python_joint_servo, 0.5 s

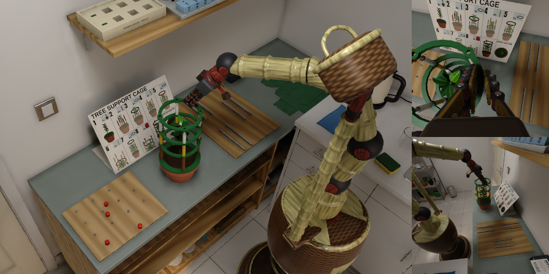R joints -32 -10 27 89 -4 44 8, 558 320 393, 45 23 -86, 45 -89 0, 12. Torso joints 175. Camera -411 935 1463, 54 -39 -75, -53 -85 6
arm.servo_j([-0.566, -0.176, 0.466, 1.561, -0.075, 0.762, 0.137])
arm.gripper.move(0.012)
torso.move(0.175)

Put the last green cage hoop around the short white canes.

arm.servo_j([-0.567, -0.178, 0.479, 1.576, -0.076, 0.735, 0.140])
arm.gripper.move(0.000)
